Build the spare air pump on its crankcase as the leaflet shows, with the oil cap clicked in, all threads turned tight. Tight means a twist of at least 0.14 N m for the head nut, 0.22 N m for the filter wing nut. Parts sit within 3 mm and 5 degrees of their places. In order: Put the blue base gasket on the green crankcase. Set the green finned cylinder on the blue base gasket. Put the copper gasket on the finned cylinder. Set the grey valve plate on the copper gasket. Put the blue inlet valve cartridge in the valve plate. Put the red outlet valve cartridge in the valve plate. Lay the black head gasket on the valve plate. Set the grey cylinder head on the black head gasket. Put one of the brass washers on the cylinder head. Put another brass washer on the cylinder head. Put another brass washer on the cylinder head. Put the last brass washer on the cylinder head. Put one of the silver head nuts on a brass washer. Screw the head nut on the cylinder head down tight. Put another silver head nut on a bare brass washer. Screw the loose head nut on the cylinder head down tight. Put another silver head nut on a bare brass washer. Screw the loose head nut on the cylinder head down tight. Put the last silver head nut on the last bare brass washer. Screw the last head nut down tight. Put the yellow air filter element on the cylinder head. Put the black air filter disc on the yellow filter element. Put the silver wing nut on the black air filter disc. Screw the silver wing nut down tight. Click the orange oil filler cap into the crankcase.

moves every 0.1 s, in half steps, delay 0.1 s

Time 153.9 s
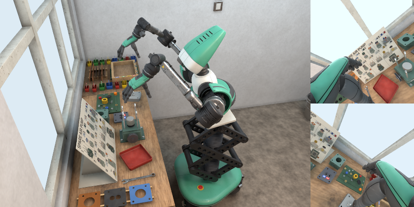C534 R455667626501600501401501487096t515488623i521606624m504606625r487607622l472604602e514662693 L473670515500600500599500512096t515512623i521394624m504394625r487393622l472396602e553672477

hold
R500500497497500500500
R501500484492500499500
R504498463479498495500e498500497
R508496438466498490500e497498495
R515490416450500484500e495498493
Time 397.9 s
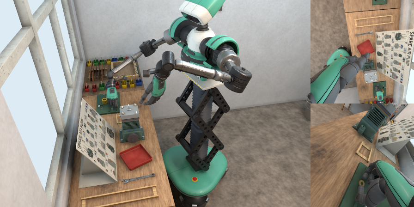C534 R421761631500600500515500401007t517531606i518563608m506544574r490541566l478539560e480680691 L481652502437541566476409534010t569412587i529391620m505384627r482390621l459407604e584639495

Rt500502500i500495500
Rt500503500i500496500
Rt500500499i500499499
Rt501503498i501497498m500500497r500500498l501500497
Rr500500497
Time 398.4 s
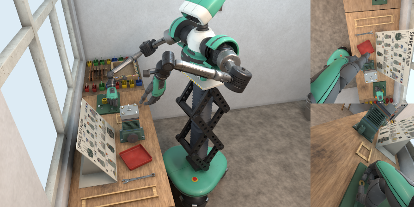C534 R421761631500600500515500401005t517531606i518560607m506544574r490541566l478539560e481680691 L481652502437541566476409534010t569412587i529391620m505384627r482390621l459407604e584639495

R500498500i500496499m500500497
R500492500t500503499m500500497r500500497l501500497
R500484500m500500497r500500497e497486509
R500476500m500500497
R500468500m500500497r500500497l500501498
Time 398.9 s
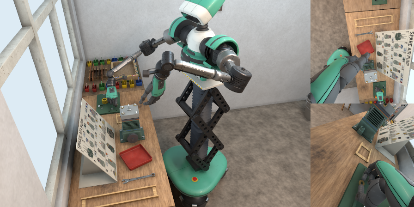C534 R421759631500600500515500401005t518532607i518560608m506544569r490541561l479539555e480679692 L481652502437541566476409534010t569412587i529391620m505384627r482390621l459407604e584639495

R500466500
R498476501m500501497r499501498
Rl500501499
hold
Rt500504498i501495498r500501499l500501499
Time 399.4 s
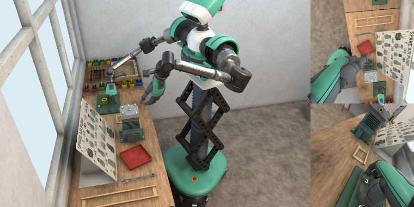C534 R421754631500600500515500401005t518532606i518559608m506545564r490541558l479540553e480676695 L481652502437541566476409534010t569412587i529391620m505384627r482390621l459407604e584639495

hold
hold
R503500500
hold
R501500502
hold
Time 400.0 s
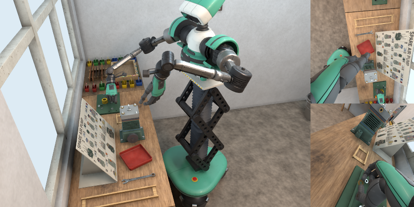C534 R421754631500600500515500401005t518533607i518559608m506545564r490542558l478541552e480676695 L481652502437541565476409534010t569412587i529391620m505384627r482390621l459407604e584639495

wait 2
R500472500
R502442499
R500416497
R500400497
R502392499e496454529
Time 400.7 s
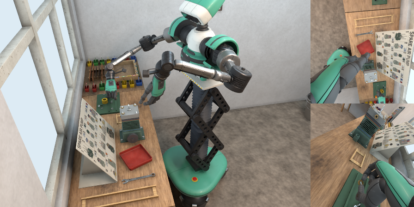C534 R421741631500600500515500401005t518533607i518559608m506545564r490542558l478541552e480670701 L481652502437541566476409534010t569412587i529391620m505384627r482390621l459407604e584639495

R503390498
R504392492
R509396484
R520414462
R533436436t499503498
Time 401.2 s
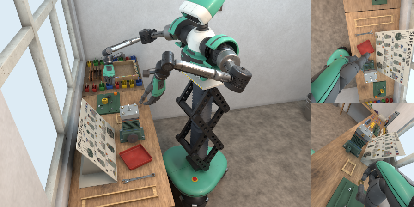C534 R423715629500600500515500401005t518533607i518559608m506545564r490542558l478541552e479662706 L481652502437541566476409534010t569412587i529391620m505384627r482390621l459407604e584639495

R544466416e486494476
R550488407e482498467
R550500404500500500500
R551500401
R552500403
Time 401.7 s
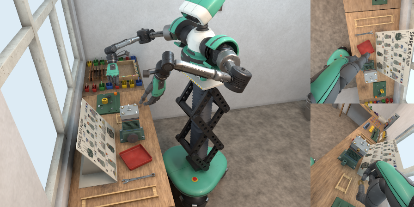C534 R435706605500600501515501401004t517533606i518559608m506545564r490542558l478541552e474661695 L481652502437541565476409534010t569412587i529391620m505384627r482390621l459407604e584639495

R552500403
R552498403e484502438
R550498404e485498433
R550500404
R551502406
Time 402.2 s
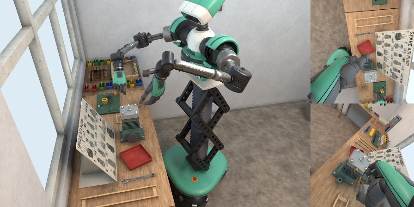C534 R449706579500600501515501401004t517533606i518559608m506545564r490542558l478541552e470662678 L481652502437541565476409534010t569412587i529391620m505384627r482390621l459407604e584639495

R548508411
R545514415
R542522420
R539526427e509506435
R534526440e509504447
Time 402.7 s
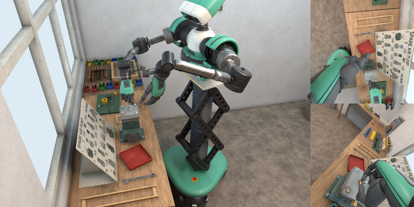C534 R460709557500600501515501401004t517533606i518559608m506545564r490542558l478541552e470664662 L481652502437541565476409534010t569412587i529391620m505384627r482390621l459407604e584639495

R525518456
R514510475
hold
hold
hold
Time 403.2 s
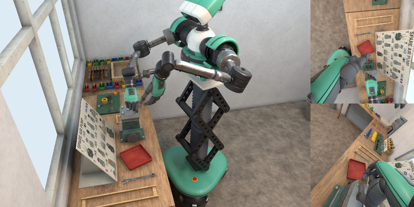C534 R465714547500600501515501401004t517533606i518559608m506545564r490542558l478541552e472665653 L481652502437541566476409534010t569412587i529391620m505384627r482390621l459407604e584639495

hold
hold
R496502498
R493506497
R495506496
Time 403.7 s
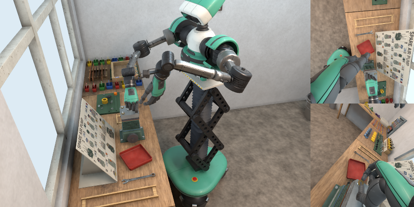C534 R465714547500600501515501401004t517533606i518559608m506545564r490542558l478541552e472665653 L481652502437541566476409534010t569412587i529391620m505384627r482390621l459407604e584639495

hold
hold
R503500500
R503502500
hold
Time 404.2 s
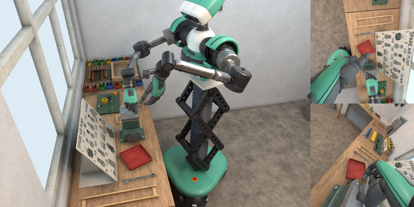C534 R465715546500600500515500401004t517533606i518559608m506545564r490542558l478541552e473666652 L481652502437541566476409534010t569412587i529391620m505384627r482390621l459407604e584639495

hold
R500500503
hold
R498502501
R500504500
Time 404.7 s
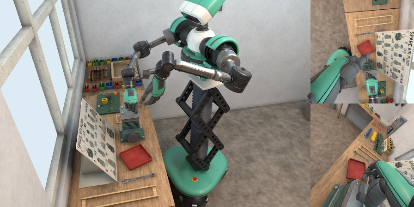C534 R464715547500600500515500401004t517533606i518559608m506545564r490542558l478541552e473666652 L481652502437541566476409534010t569412587i529391620m505384627r482390621l459407604e584639495

R500504500
hold
hold
hold
R500504500t500502499i501494496
R500508500
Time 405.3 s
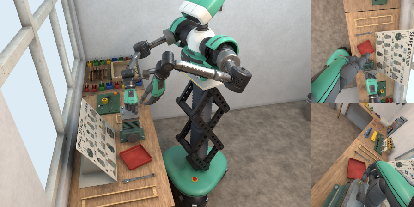C534 R464716546500600500515500401004t517533606i518559608m506545564r490542558l478541552e473666652 L481652502437541566476409534010t569412587i529391620m505384627r482390621l459407604e584639495

R501512502
R501510502
R501506502i501496499m500500501
Ri501496498r500500501l500500501
Ri501495498
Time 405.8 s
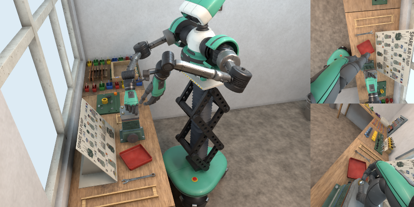C534 R464718546500600500515500401004t517533607i518559608m506545565r490542558l478541552e473667652 L481652502437541566476409534010t569412587i529391620m505384627r482390621l459407604e584639495

hold
Ri500496498
Rt500501500i500499500
Rt500499500i500501500
Rt500498500i500502500
Rt500497500i500503500
Rt500497500i500503500
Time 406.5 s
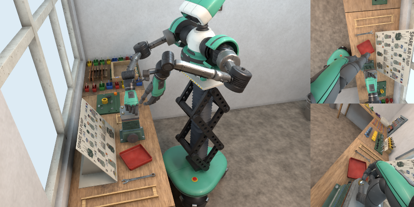C534 R464718547500600500515500401006t517531606i518560607m506545565r490542559l478541553e473667652 L481652502437541566476409534010t569412587i529391620m505384627r482390621l459407604e584639495

Rt500494501i499508500m500500501r500500501
Rt500493501i499508500m500499505r500500502l501498503
Ri499507501m500499507r500500504l500499504
Rt500496500i499501500l500500503
R498498501i500499500m500500504r500500502l500500503
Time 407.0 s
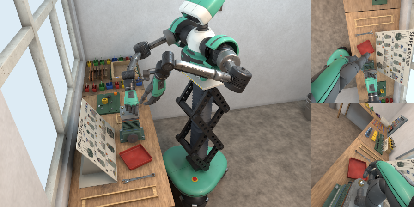C534 R465718546500600501515501401017t517524607i517569608m506544572r490542562l478540557e473667652 L481652502437541566476409534010t569412587i529391620m505384627r482390621l459407604e584639495

R498486501r500500502
R500470500t500501500m500500502
R500456500t500503500r500500502
R500454500r500499501l501499501
R500470500r500499501
